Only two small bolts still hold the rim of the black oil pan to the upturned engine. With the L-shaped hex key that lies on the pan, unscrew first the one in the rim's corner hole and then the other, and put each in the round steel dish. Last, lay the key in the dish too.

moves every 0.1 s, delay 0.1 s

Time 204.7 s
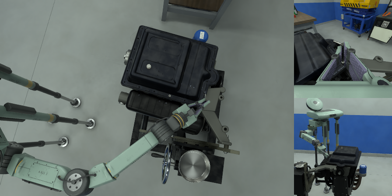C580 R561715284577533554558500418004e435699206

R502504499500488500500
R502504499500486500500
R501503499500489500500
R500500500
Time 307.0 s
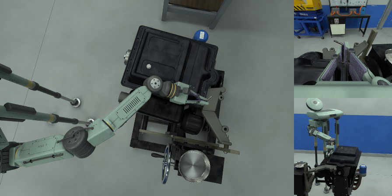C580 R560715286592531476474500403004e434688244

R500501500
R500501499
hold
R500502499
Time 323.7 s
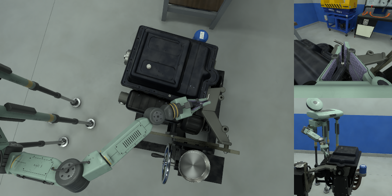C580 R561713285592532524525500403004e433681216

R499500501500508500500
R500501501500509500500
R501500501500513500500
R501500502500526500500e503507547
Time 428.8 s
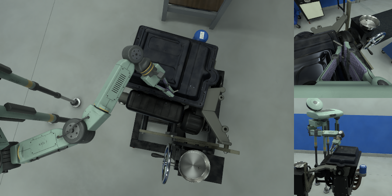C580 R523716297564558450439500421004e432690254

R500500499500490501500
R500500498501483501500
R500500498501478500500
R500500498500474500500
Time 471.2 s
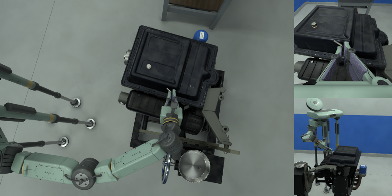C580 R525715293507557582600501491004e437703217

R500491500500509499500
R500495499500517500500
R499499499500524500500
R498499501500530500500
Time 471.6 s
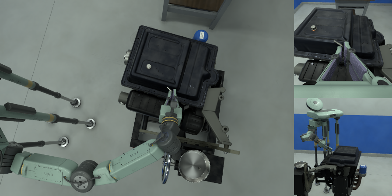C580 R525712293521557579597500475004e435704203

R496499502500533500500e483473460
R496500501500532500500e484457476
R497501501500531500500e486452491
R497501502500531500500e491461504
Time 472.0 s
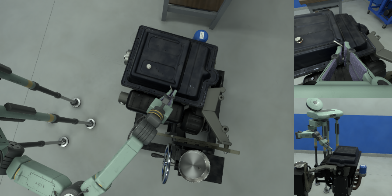C580 R524713294555558561574499433004e428689192

R497501502501530501500e500481514
R499501503501535501500e510498528
R500500504500544501500
R500498505500552500500
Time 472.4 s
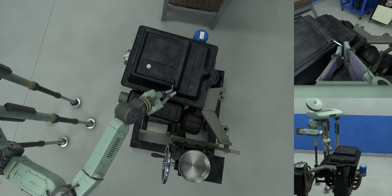C580 R523713295576558528534500406004e430683204

R500497504499554499500
R500498504499553499500
R500499503499544500500
R498500503500533500500
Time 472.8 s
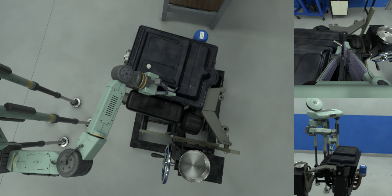C580 R524712296576557468462500408004e433682241

R498502501500520500500
R499503500500510500500
R500502499500504500500
hold
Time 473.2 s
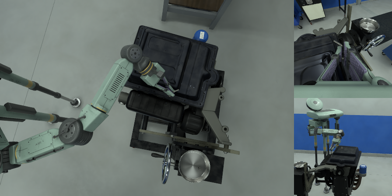C580 R523713297565557450439500421004e431686254

hold
R499503501500500501500
R499505501
R499505501501500501500
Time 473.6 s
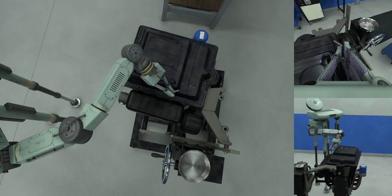C580 R523713297565557450439500421004e431686255

R500504500
R500503500
R500504500
hold
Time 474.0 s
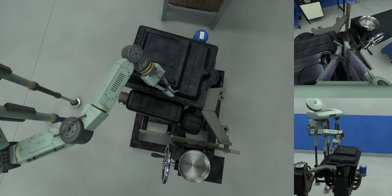C580 R523715297564558450439500421004e431687254

R500502500
hold
hold
R500501500500495501500
R500501499500490501500
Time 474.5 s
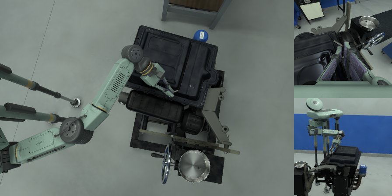C580 R523715297566558451441500419004e432686252

R500500498500484501500
R500500498500479501500
R500500498500473500500
R500501498500471500500
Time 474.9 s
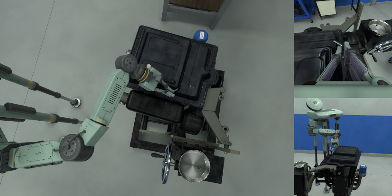C580 R523715296577558473467500406004e434682233

R500501497500469500500
R500501497500470501500
R500501498500469501500
R501501498500469501500
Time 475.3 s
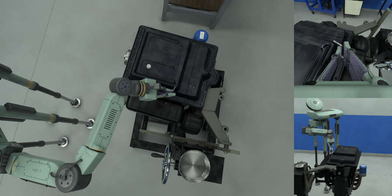C580 R523715295581558510512500401004e432682209

R501501498500469500500
R501501498500469500500
R501501498500469500500
R502500498500469500500
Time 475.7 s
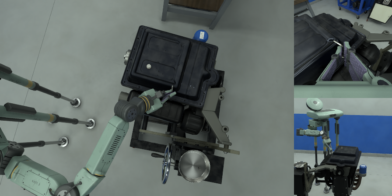C580 R523715294568558545555500416004e429690194

R503500499500470500500e504533493
R503500499500470500500
R503500499500469499500
R503500499500470499500
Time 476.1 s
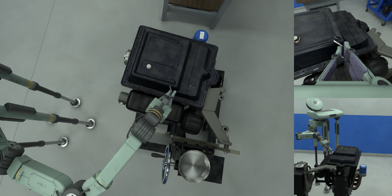C580 R524715293541559570586501449004e432703195

R503500500500472499500
R503500500500474499500
R502500501500479499500
R501500501500484499500
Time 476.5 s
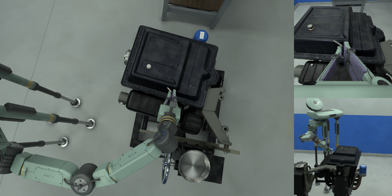C580 R525715293512558580599502484004e437705212

R500496501500491499500
R500492501500499499500
R500491500500509499500
R500495499500518500500
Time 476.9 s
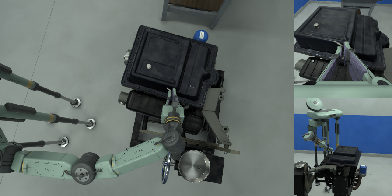C580 R525712293511558581599500487004e437702215

R499499499500525500500
R497499501500530500500
R496499501500533500500e484474460
R496500501500534500500e484457475
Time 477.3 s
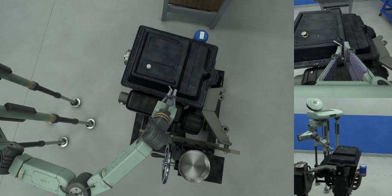C580 R525712294543558569585500447004e431699195

R497501502500532500500e487453492
R497501503500531501500e493466506
R497500502500531501500e502486515
R499501503500537501500e510498530
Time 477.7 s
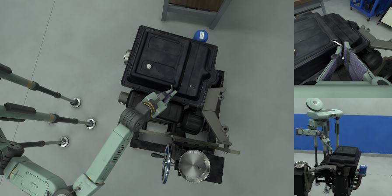C580 R523713294569559542552500415004e428686195

R500500503500547500500
R500499504500553499500
R500497504500555499500
R500499504500551500500
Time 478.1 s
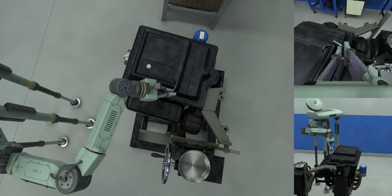C580 R524712296580558487484501401004e433682223

R499499504499542500500
R498501502499530500500
R498502501500518500500
R499503500500509501500
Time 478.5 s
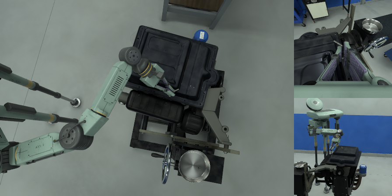C580 R523712297566558452441500419004e431685252

hold
R499500500500501500500
hold
R500500500
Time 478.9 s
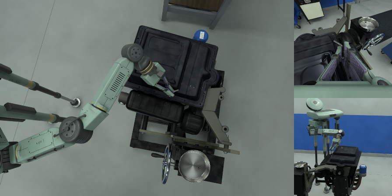C580 R523712297564558450439500421004e431686255

R500501500
R500503500
R500505500
R500505500
R500504500
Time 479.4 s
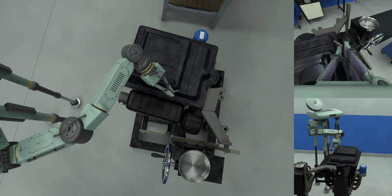C580 R523714297564558450439500421004e431687254

R500503500
R500503500500498501500
R500501500500494501500
R500501499500488500500
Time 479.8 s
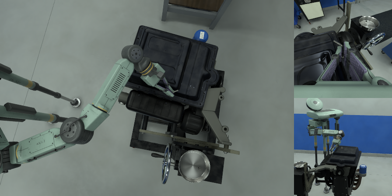C580 R523715297565558451440500420004e432686251

R500501498500481500500
R500501498500476500500
R500501497500473501500
R500501498500470501500
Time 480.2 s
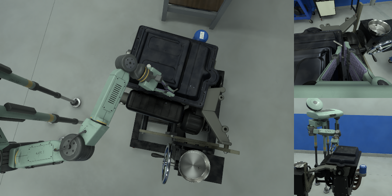C580 R523715296577558473466500406004e434683230

R500501497500469501500
R500501498500469500500
R500501498500470500500
R501501498500469501500
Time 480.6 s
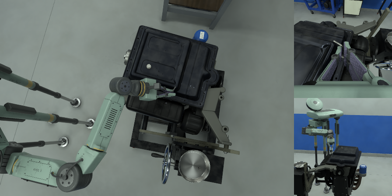C580 R523715295581558509511500401004e432684207

R501501498500469501500
R501501498500469500500
R501501498500470500500
R502500498500469500500
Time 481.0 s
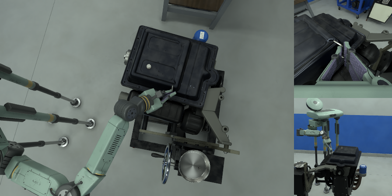C580 R523715294568558544554500416004e429692193

R503500499500470500500
R503500499500470500500
R503500499500469499500
R503500499500470499500
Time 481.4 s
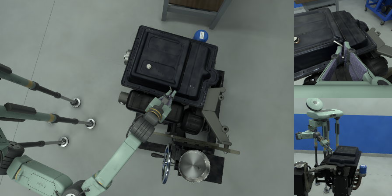C580 R524715293542559569585501447004e432704196

R503500500500472499500
R502500500500476499500
R502501501501481499500
R501498501501488499500
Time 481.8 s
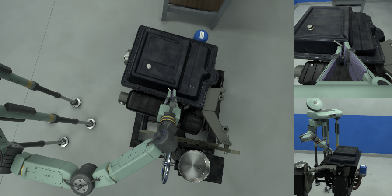C580 R525715293512558580599502484004e437704214

R500494501500494499500
R500491501499502499500
R500492500499512499500
R499498499499521500500
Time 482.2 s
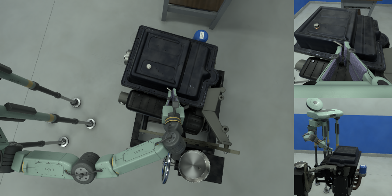C580 R525712294510558581599500488004e437703213

R498499500500528500500
R497499501500532500500
R496499501500533500500
R496501501501532500500
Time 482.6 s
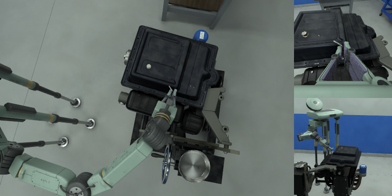C580 R525712294542559569585500448004e431698194

R497501502501532500500
R497501502500532500500e496470509
R498500503500533501500e506494520
R500500503500541501500e513498540
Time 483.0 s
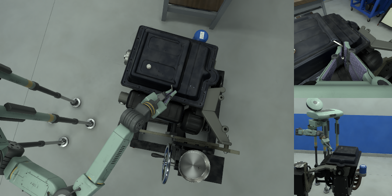C580 R523713294569558543553500415004e429687196

R500500503500550500500
R500498504499554499500
R500498504500555500500
R500499504500548500500
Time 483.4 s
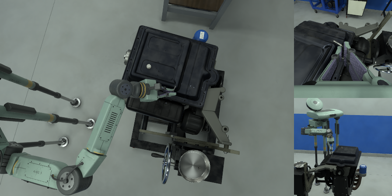C580 R523712296581558489486500401004e434683227

R499500503499538500500
R498501501499525500500
R498503500500514501500
R498503500500507501500
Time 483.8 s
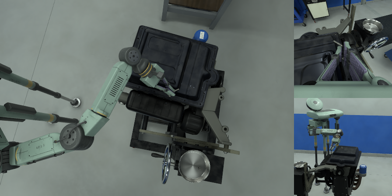C580 R524712297566558452442500419004e431686253

hold
hold
hold
R500503499500500500500
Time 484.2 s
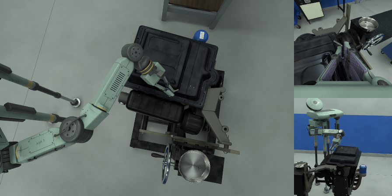C580 R523712297564558450439500421004e431687255

R500504499
R501505499
R500505500
R500504500
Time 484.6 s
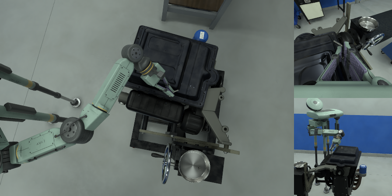C580 R523714297564558450439500421004e432687254

R500505500
hold
hold
R500501500500495501500e502494488
